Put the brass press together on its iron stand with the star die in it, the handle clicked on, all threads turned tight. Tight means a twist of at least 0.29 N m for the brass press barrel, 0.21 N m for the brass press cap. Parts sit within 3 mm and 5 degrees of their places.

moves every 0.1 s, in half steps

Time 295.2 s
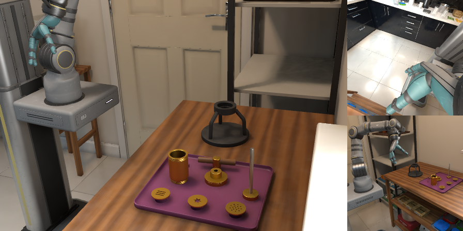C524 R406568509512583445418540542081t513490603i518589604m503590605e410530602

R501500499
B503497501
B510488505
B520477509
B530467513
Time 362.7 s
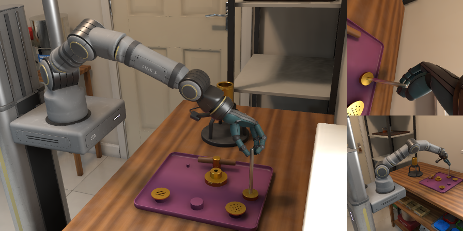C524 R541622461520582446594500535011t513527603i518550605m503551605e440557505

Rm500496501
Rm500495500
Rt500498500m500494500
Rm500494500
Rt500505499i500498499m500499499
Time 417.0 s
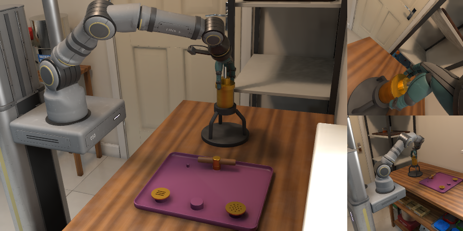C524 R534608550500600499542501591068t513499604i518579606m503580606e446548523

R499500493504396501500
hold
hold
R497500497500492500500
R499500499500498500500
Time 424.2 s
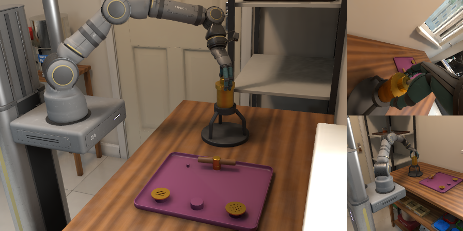C524 R534609549499600500516500401062t512502604i517577605m503577606e451549565

R500498497500438500500t501495500i500504500m500503500
R499498499500410500500t500496500i500502500
R499498499500390500500t500498500
R497498500501382499500
R497500500501380499500
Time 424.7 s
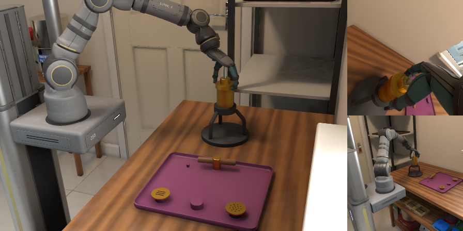C524 R534609549499600500569501427069t513498604i517579605m503579606e440538559

R497500500501378499500i501500500
R499498499501378499500t500501500
R500498497501378499500
R501496496501380499500
R501494496503382497500
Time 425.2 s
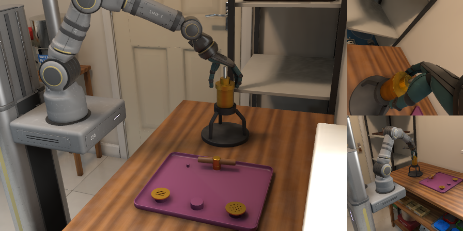C524 R534610549498600499600502504068t513499604i518580605m503580606e436534543

R503492497503394497500
R503486497504410496500
R501458499506440497500
R500430497504468499500
R503422492501484499500
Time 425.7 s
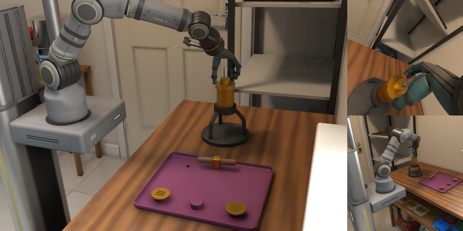C524 R534603549500600500582500558068t513499604i518580605m503580606e438539529

R507436479499490496500
R514470452497484489500
R522502424496478484500
R521534399493470479500
R516556384491464477500
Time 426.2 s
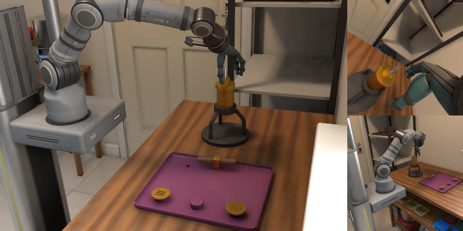C524 R538600537509600497572495569068t513499604i518580605m503580606e439541524

R502570381489462475500
R488578381486462475500
R473582386486462475500
R459586391483462475500
R446590401482462476500
